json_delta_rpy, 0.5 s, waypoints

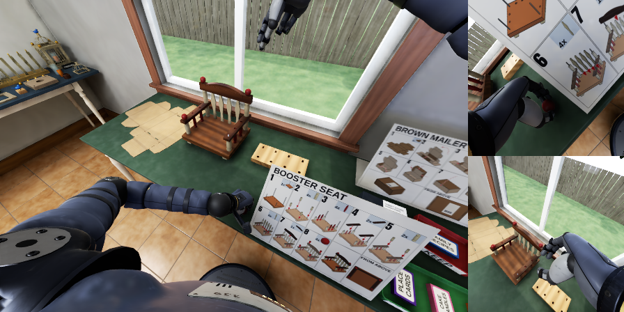R 646 71 551, -1 39 -92, 99 11 3, 26, tips 15 26 124, 24 67 125, 6 67 125, -10 40 66, -21 39 60. L 390 44 19, 0 0 -100, -85 53 0, 23, tips 15 -28 124, 24 -66 125, 7 -67 125, -10 -40 61, -21 -39 55. Base. Head 14 49. Camera 125 19 675, 63 16 -76, 25 -97 0

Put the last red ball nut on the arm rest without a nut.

{"right": {"thumb": {"thumb_x": 0.1, "thumb_y": -0.7, "thumb_z": -0.3}, "index": {"index_x": 0.0, "index_y": 0.1, "index_z": 0.0}, "middle": {"middle_x": 0.0, "middle_y": 0.4, "middle_z": 0.0}, "ring": {"ring_x": -0.1, "ring_y": 0.0, "ring_z": -0.1}, "little": {"little_x": 0.2, "little_y": 0.0, "little_z": 0.1}}, "left": {"position": {"x": -7.7, "y": 14.9, "z": 32.9}, "grip": 0.09, "thumb": {"thumb_x": 2.0, "thumb_y": -9.0, "thumb_z": -2.1}, "index": {"index_x": -0.9, "index_y": 3.7, "index_z": -1.3}, "middle": {"middle_x": -0.1, "middle_y": 4.7, "middle_z": -1.7}, "ring": {"ring_x": 0.0, "ring_y": -1.0, "ring_z": -3.5}, "little": {"little_x": -0.4, "little_y": -1.0, "little_z": -3.2}}, "base": {"forward": -0.1, "left": 0.0, "turn_left": 0.0}, "head": {"pan": 0.1, "tilt": 0.0}}
